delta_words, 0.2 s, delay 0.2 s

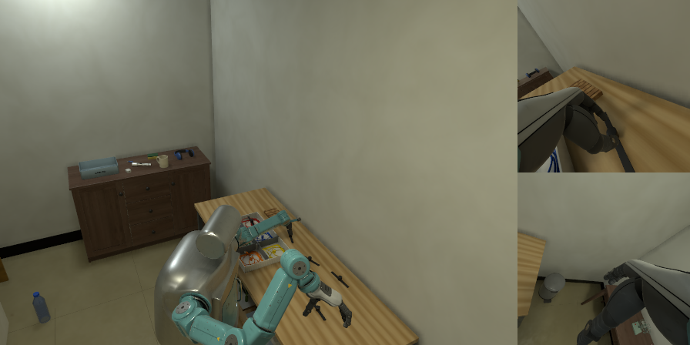R 223 867 751, 0 100 0, 98 0 -22, 96, tips 15 -12 123, 21 106 124, 4 106 125. L 238 1360 1838, 34 94 5, 15 0 -99, 20, tips 15 -22 124, 15 -71 125, 6 -43 74. Base. Camera 1406, 1 46 89, 100 -3 0

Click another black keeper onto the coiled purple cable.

Rt500500500 L left 1 down 14 open 1t500499500i501500501m500500501 B500500500
